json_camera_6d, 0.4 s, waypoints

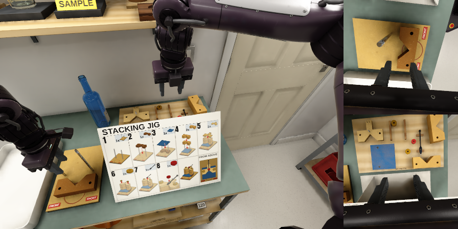R -3 -80 536, -5 48 88, 98 -15 14, 50. L -372 168 525, 0 69 73, 19 71 -68, 37. Base. Head -11 46. Camera 1512, 0 -69 -73
{"right": {"position": [-0.003, -0.080, 0.536], "rotation": [-0.192, -0.864, 0.465, 0.980, -0.145, 0.135], "gripper": 0.050}, "left": {"position": [-0.372, 0.168, 0.525], "rotation": [0.981, -0.140, 0.132, 0.192, 0.711, -0.676], "gripper": 0.037}, "base": [0.000, 0.000, 0.000], "head": [-0.199, 0.809]}

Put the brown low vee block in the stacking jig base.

{"right": {"position": [-0.003, -0.080, 0.536], "rotation": [-0.192, -0.864, 0.465, 0.980, -0.146, 0.135], "gripper": 0.050}, "left": {"position": [-0.362, 0.244, 0.561], "rotation": [0.981, -0.141, 0.132, 0.193, 0.713, -0.674], "gripper": 0.052}, "base": [0.000, 0.000, 0.000], "head": [-0.199, 0.809]}
